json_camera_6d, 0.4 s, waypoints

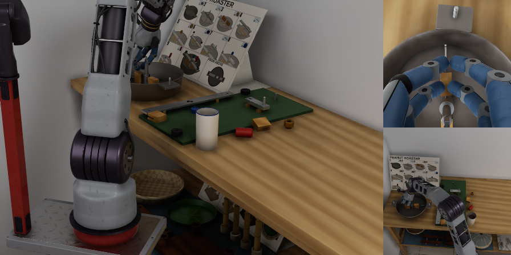R -174 -213 1995, -30 68 67, 76 -26 60, 0, tips 18 -5 147, 18 11 146, -18 8 147, -18 -11 146. Camera 656, 2 -92 -38
{"arm": {"position": [-0.174, -0.213, 1.995], "rotation": [-0.579, -0.690, 0.434, 0.756, -0.255, 0.602], "gripper": 0.000, "thumb": [0.018, -0.005, 0.147], "index": [0.018, 0.011, 0.146], "middle": [-0.018, 0.008, 0.147], "ring": [-0.018, -0.011, 0.146]}}

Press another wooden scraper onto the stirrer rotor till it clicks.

{"arm": {"position": [-0.175, -0.203, 1.999], "rotation": [-0.579, -0.690, 0.434, 0.756, -0.255, 0.602], "gripper": 0.000, "thumb": [0.018, -0.004, 0.147], "index": [0.018, 0.004, 0.147], "middle": [-0.018, 0.004, 0.147], "ring": [-0.018, -0.005, 0.146]}}
